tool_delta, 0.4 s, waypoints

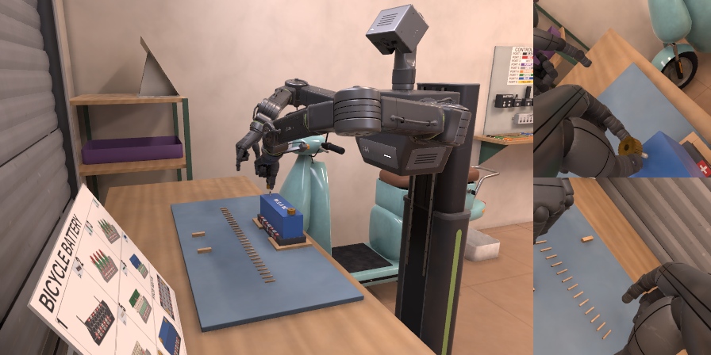R -63 297 1259, 0 100 -1, -81 0 -58, 44, tips 12 1 105, 13 78 105, 5 37 62, -8 34 56, -18 32 50. L 8 327 1142, -3 100 0, 30 1 -95, 7, tips 13 -27 104, 13 -54 105, 6 -37 53, -8 -36 47, -18 -35 43. Base. Camera 461, 0 26 97, 100 1 0

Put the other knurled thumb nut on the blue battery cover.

R500500500500500500501t500500500i500500500m500500500r500500500l500500500 L501501512501499500493t502483494i503518493m500500500r500501500l501501501 B500500500
